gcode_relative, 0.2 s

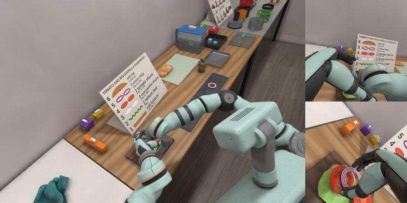R 586 192 88, 1 0 -100, 93 37 1, 47, tips 13 8 104, 20 67 105, 5 68 105. L 449 208 309, 40 -77 -49, -87 -49 6, 81, tips 13 10 103, 18 -89 104, 3 -89 105. Base. Camera 73 400 887, 63 -35 -69, -56 -82 -9

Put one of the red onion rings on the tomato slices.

T1 G91 G1 X0.5 Y1.1 Z-11.1 A0.0 B0.0 C0.0 S32.5
